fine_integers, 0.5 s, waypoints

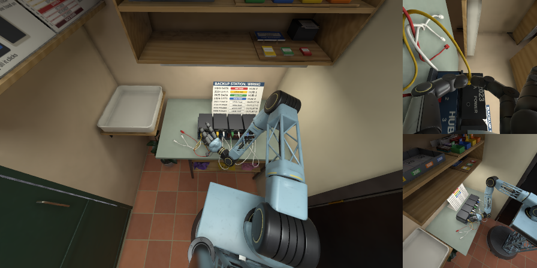R 567 385 106, 46 89 2, 1 -3 100, 3, tips 0 -16 157, 30 126 155, 0 11 159, -30 126 155. Base. Camera 8 223 999, 53 16 -83, 28 -96 0
56715,38497,10606,4957,19342,19932,343,0,-1596,15683,3034,12644,15537,0,1078,15864,-3034,12574,15541,0,0,0

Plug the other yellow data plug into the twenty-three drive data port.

58034,39037,10571,4785,19404,20036,0,0,161,14550,3034,12669,15533,0,-1632,14006,-3034,12505,15576,-5,3,4
